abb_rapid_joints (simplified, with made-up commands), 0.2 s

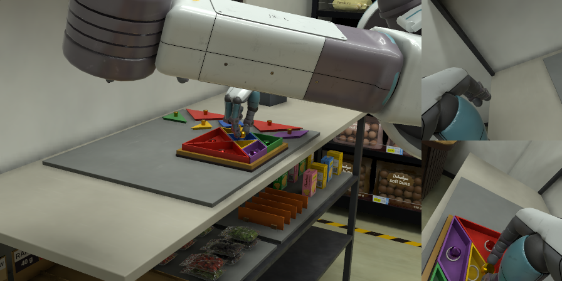R joints -23 67 52 117 103 -71 -48, 454 -533 84, 0 -1 -100, 60 80 -1, 6, tips 21 39 153, 24 76 155, 9 55 88. L joints 128 27 -79 122 70 -101 91, 597 -63 326, -1 0 -100, -100 0 1, 119, tips 22 14 152, 30 -130 154, 6 -130 154. Torso joints 443. Camera 280 1070 549, 15 -94 -30, -99 -17 2
T_ROB_R: MoveAbsJ [-22.8,66.8,52.0,116.8,103.1,-70.8,-48.4], v10, fine, tool0;
T_ROB_R: g_MoveTo 5.8;
T_ROB_R: Set_thumb [21.1,39.2,153.1];
T_ROB_R: Set_index [24.0,76.2,154.6];
T_ROB_R: Set_middle [8.6,54.5,88.1];
T_ROB_L: MoveAbsJ [127.9,26.8,-79.3,122.0,69.9,-100.6,91.2], v10, fine, tool0;
T_ROB_L: g_MoveTo 119.0;
T_ROB_L: Set_thumb [21.5,13.6,151.9];
T_ROB_L: Set_index [29.9,-129.6,153.6];
T_ROB_L: Set_middle [5.8,-130.2,154.5];
Set_torso [443.4];

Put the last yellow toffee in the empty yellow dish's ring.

T_ROB_R: MoveAbsJ [-23.1,65.8,51.6,118.2,103.2,-71.2,-49.1], v100, fine, tool0;
T_ROB_R: g_MoveTo 3.7;
T_ROB_R: Set_thumb [22.1,40.2,152.4];
T_ROB_R: Set_index [24.1,75.1,154.4];
T_ROB_R: Set_middle [8.6,54.5,87.9];
T_ROB_L: MoveAbsJ [127.9,26.8,-79.3,122.0,69.8,-100.6,91.2], v10, fine, tool0;
